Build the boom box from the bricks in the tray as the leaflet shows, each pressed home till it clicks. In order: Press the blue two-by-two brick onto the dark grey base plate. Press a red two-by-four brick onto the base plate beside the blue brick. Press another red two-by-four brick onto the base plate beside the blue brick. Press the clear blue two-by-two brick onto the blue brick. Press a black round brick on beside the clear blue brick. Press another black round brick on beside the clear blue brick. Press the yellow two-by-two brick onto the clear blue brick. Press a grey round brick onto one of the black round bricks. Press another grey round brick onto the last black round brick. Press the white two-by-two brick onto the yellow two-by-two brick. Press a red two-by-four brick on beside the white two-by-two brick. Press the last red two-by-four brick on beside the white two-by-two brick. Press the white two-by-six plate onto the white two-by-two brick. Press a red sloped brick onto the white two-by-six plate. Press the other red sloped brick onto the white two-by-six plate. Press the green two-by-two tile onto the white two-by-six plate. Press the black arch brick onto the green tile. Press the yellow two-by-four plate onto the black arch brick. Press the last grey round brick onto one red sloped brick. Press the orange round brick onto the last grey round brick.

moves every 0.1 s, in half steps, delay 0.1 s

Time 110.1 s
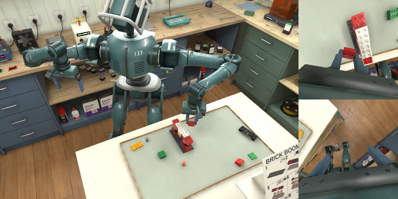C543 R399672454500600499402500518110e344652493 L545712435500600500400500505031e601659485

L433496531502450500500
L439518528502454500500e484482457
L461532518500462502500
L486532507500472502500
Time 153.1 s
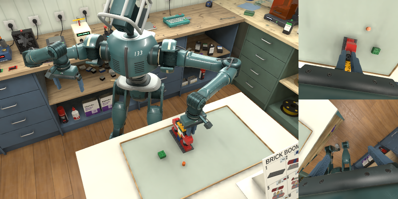C543 R399672454500600499402501518110e344652493 L545712414500600500408500460014e595655470

L500516502
L500518502
hold
hold
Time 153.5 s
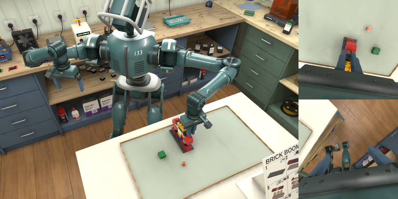C543 R399672455501600499402501518110e344652493 L545712414500600500408500460014e595655470

L500508502e500492502
L500498502e500490502
L500496502e502500502
Le502502502
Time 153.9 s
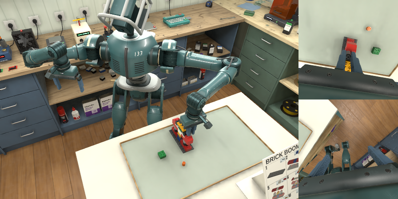C543 R399672454500600499402501518110e344652493 L545711415500600500408500460014e595654470

hold
hold
L502500498
hold
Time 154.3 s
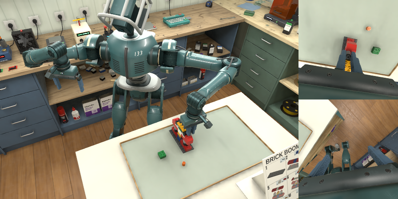C543 R399672454500600499402501518110e344652493 L545711415500600500408500460014e595654470

hold
L500502500
L500504500
L500506502
L500510502
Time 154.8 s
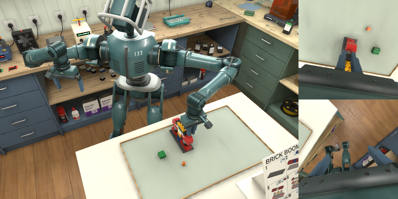C543 R399672454500600499402501518110e344652493 L545711415500600500408500460014e595654470

L500516502
L500518502
hold
hold
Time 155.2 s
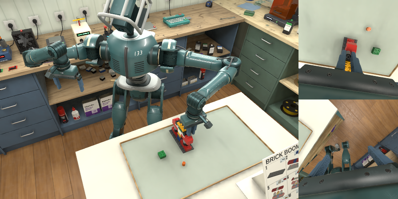C543 R399672454501600499402501518110e344652493 L545712415500600500408500460014e595654470

L500508502
L500498502
L500496502
hold
hold
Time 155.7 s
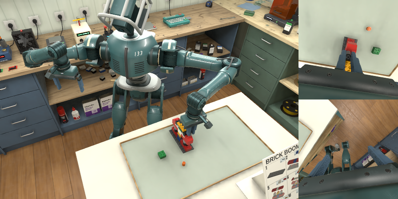C543 R399672454500600499402501518110e344652493 L545711415500600500408500460014e595654471

hold
L500500498
hold
hold
hold
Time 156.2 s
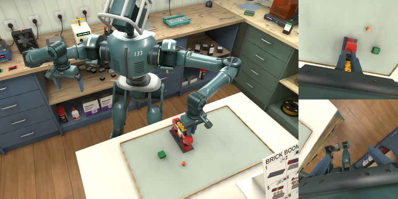C543 R399672454500600499402501518110e344652493 L545711415500600500408500460014e595654470

L498502500
L498506502
L500512502
L500516500
L500512500
